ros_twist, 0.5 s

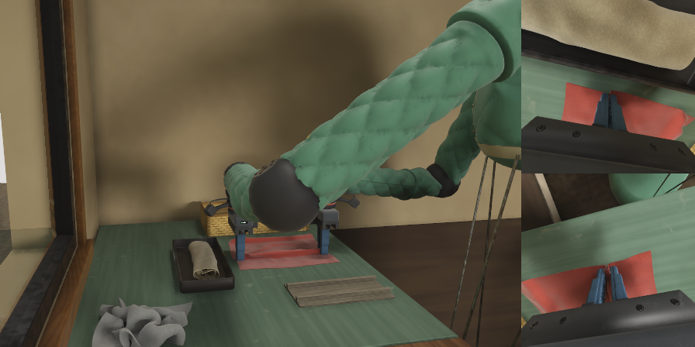R 537 -46 14, 0 0 -100, -62 79 0, 11. L 719 100 14, 0 0 -100, 62 -79 0, 3. Base. Camera 141 1219 467, 41 -89 -18, -91 -42 1

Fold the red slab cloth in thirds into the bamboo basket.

right_twist: {linear: {x: 0.005, y: -0.007, z: 0.047}, angular: {x: 0.03, y: -0.04, z: 0.00}}
right_gripper: {position: 0.008}
left_twist: {linear: {x: 0.005, y: -0.006, z: 0.047}, angular: {x: 0.00, y: 0.00, z: 0.00}}
left_gripper: {position: 0.004}
cmd_vel: {linear: {x: 0.000, y: 0.000}, angular: {z: 0.000}}
